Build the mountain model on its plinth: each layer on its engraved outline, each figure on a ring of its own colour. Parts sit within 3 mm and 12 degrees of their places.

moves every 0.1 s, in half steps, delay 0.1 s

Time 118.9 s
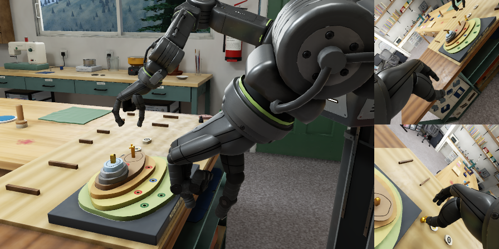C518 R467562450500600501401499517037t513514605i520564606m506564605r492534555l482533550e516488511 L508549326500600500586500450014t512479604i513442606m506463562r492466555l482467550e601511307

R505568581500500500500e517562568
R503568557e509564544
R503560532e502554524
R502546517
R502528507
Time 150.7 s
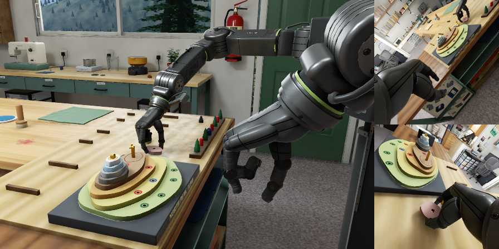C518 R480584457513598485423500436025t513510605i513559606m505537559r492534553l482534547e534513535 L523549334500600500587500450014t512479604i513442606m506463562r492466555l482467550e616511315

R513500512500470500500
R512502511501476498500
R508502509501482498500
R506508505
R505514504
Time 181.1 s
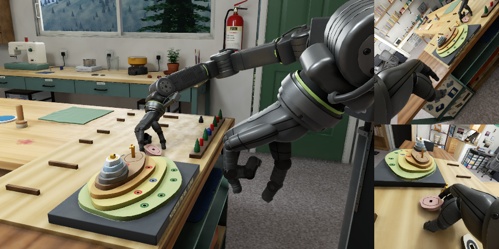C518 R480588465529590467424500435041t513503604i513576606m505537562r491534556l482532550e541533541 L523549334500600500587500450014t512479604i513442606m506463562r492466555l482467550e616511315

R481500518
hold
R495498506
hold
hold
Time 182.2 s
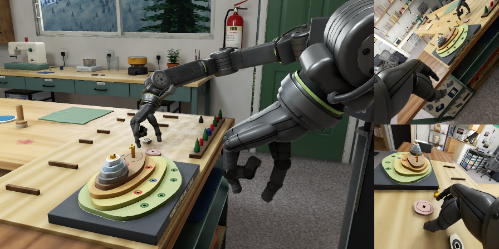C518 R477581468528590467424500435041t513503604i513576606m505537562r491534556l482532550e541531541 L523549334500600500587500450014t512479604i513442606m506463562r492466555l482467550e616511315

R502444501
R502466501
hold
hold
hold
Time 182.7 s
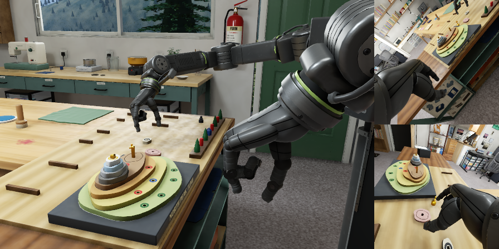C518 R477571468529590467424500435041t513503604i513576606m505537562r491534556l482532550e541527542 L523549334500600500587500450014t512479604i513442606m506463562r492466555l482467550e616511315

hold
Rm500500501
Rt500497500i502504500m499501510
Rt500492500i504509500m499512529
Rt500489499i505511499m499537540
Rt500489499i506509498m501549532
Rm501541515
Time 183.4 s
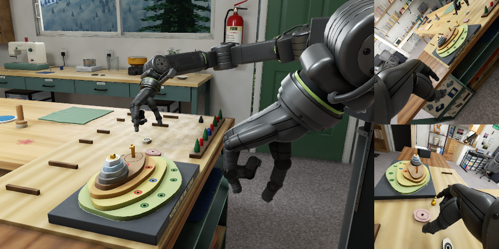C518 R477571468529590467424500435057t513496604i516585606m504546590r491534556l482532550e541527542 L523549334500600500587500450014t512479604i513442606m506463562r492466555l482467550e616511315

Ri502503499m501524502
hold
hold
hold
R504498498504496505500t500510501i500495500m500494500
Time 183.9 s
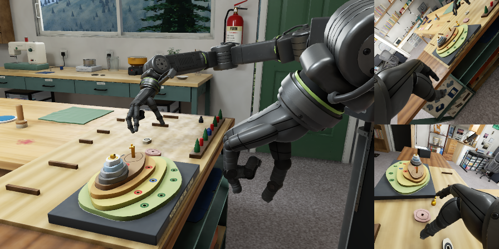C518 R477571468529590467424500435081t513489603i520588605m505590605r491534556l482532550e541527542 L523549334500600500587500450014t512479604i513442606m506463562r492466555l482467550e616511315

R506498492509492512500t500516502i500489501m500489500
R510498487514488518500t500515501i500489500m500488500e492488494
R512500484520484523500t500510500m500488500e492486494
R514502481524482525500t500503500i500494499m500495500e490482493
R516506479524480528500t500502500i500497500m500495500
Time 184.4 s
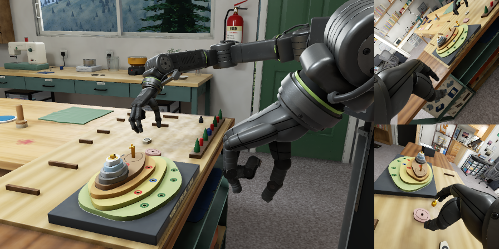C518 R478571466521595478430499429057t513506605i520575605m505575605r491534556l482532550e540525542 L523549334500600500587500450014t512479604i513442606m506463562r492466555l482467550e616511315

R514510481523480527500t500504500i500499500m500499500
R513514482522482524500t500505500r500500498l500501499
R512522484519484522500t500500499i501500500m500499500r500499500l500501500
R511528488517486518500t500501500i500497500m500497500r500500499l500500499
R509530492510490513500t500498500i500498500m500498500r500500501l500500501
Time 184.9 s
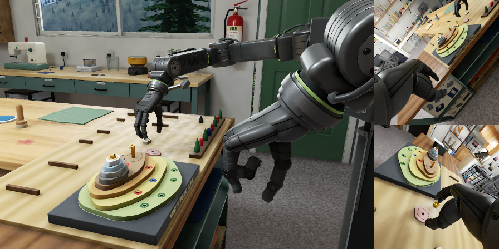C518 R480575462505600496440499420052t513509604i520573605m505573605r492534555l482533549e539524540 L523549334500600500587500450014t512479604i513442606m506463562r492466555l482467550e616511315

R505530496507494508500
R504522498
hold
hold
hold
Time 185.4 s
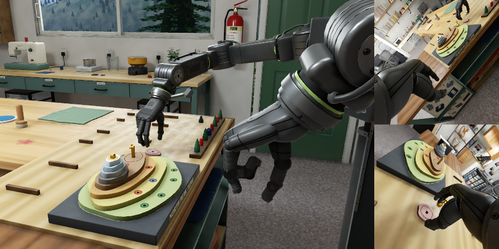C518 R480580461500600500443500418051t513508605i520571605m505571605r492534556l482533550e538525539 L523549334500600500587500450014t512479604i513442606m506463562r492466555l482467550e616511315

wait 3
R502514501
R499530502
R499538502
R502536501
R502530501
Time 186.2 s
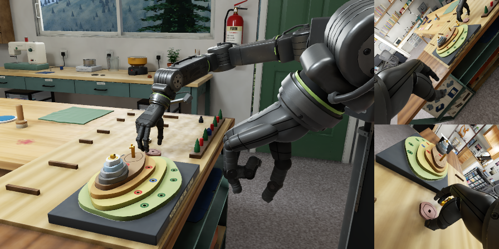C518 R480584461500600500443500418051t513508605i520571605m505571605r492534556l482533550e538527539 L523549334500600500587500450014t512479604i513442606m506463562r492466555l482467550e616511315

R502524501
R502516501
hold
hold
Rt500502500i500498500m500497500
Rt500505500i500495500m500495500
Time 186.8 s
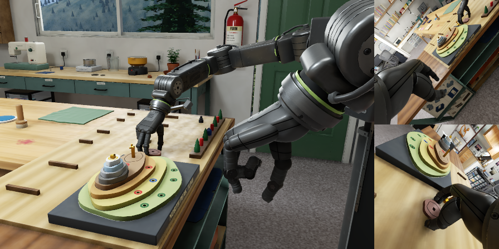C518 R480588461500600500443500418051t513508605i520571605m505571605r492534556l482533550e538529538 L523549334500600500587500450014t512479604i513442606m506463562r492466555l482467550e616511315

hold
Rt500504500i500495500
Rt500504500i500495500m500495500
Ri500495500m500495500
Rt500504500i500495500m500495500
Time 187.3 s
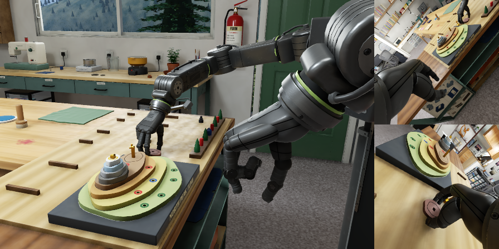C518 R480588461500600500443500418041t513512605i520565606m505567605r492534556l482533550e538529538 L523549334500600500587500450014t512479604i513442606m506463562r492466555l482467550e616511315

Rt500504500i500494500m500495500
Rt500505500m500495500
Rt500499500i500499500m500495500
Rt500503499i500497499m500499499
Rt500506499i500496499m500499499r500500498l501500498
hold
Rm500498500r500500497
Rl500500498
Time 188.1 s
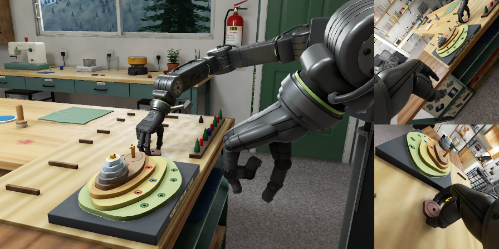C518 R480588461500600500443500418036t512514604i520563606m505563605r492534554l482533549e538529538 L523549334500600500587500450014t512479604i513442606m506463562r492466555l482467550e616511315

Rr500500498
hold
hold
R502482501
R503458500
R499422494502506501500
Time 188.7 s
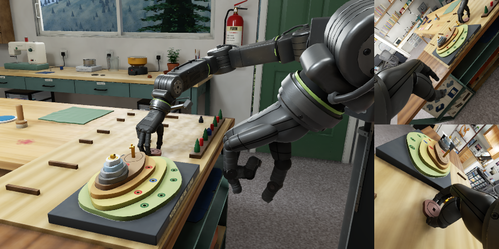C518 R480587461500600500443500418036t512514604i520562606m505562605r492534552l482533547e538529538 L523549334500600500587500450014t512479604i513442606m506463562r492466555l482467550e616511315

R498396486500512503500e492456501
R496388472500524500500
R495398459500534500500
R493420450500542500500
R492444444500546500500
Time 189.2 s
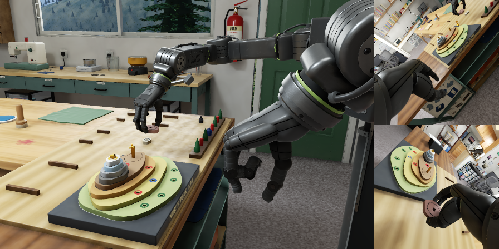C518 R479567456500600500431500427036t512514604i520562606m505562605r492534552l482533547e536521537 L523549334500600500587500450014t512479604i513442606m506463562r492466555l482467550e616512315

R491464441499548502500
R491478441499548502500
R491488441499548502500t502505499r500501499l500501499
R490494443500548500500e469492427
R490498443502548501500e470476420
